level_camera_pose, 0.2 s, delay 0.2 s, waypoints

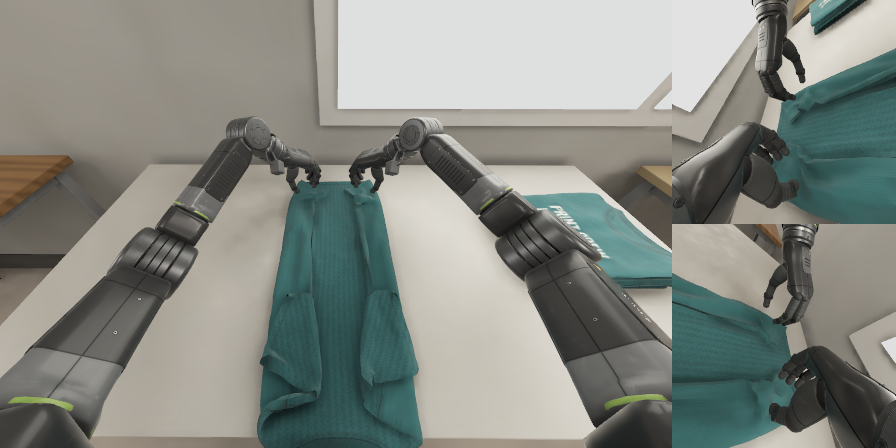R 85 437 537, 0 99 11, -86 -5 50, 37, tips 15 21 124, 21 73 125, 4 73 126, -13 73 122, -28 75 109. L -90 438 537, 0 100 10, -86 5 -51, 36, tips 15 -21 124, 21 -72 125, 4 -73 125, -13 -72 121, -28 -75 109. Base. Head 0 42. Camera 1308, 0 75 66, 100 0 0
R521609384500599511414495550037t500500500i500500500m500500500r500500500l500500500 L477609384500600510414505449036t500500500i500500500m500500500r500500500l500500500 B500500500 E500500

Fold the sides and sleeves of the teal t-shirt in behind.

R522609385500599511414495551037t500499499i500501500r500500499 L477610385500600510415505448037t500500501i500499501r501499501
